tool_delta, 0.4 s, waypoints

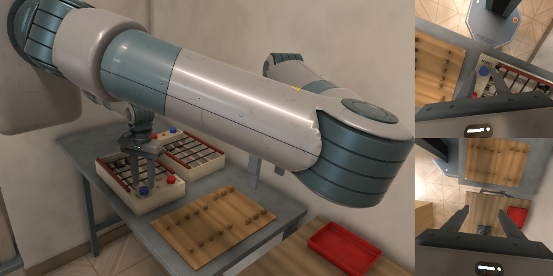R 165 424 648, 0 100 0, 76 0 65, 88. L -181 632 889, 0 100 0, -94 0 33, 45. Base. Camera 725, 2 45 89, 100 -5 0

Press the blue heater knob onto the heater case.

R500500501 L499500512 B500500500
